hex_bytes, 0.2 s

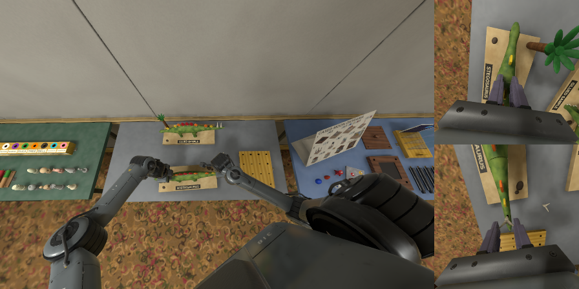R 15 823 155, 0 100 0, -9 0 100, 31. L -285 871 136, 0 100 0, -8 0 100, 18. Base. Camera 997, 0 93 36, 100 0 0

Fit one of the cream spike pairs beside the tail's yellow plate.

80B7FC83B800800800FE9800800800800800800D0D800800800
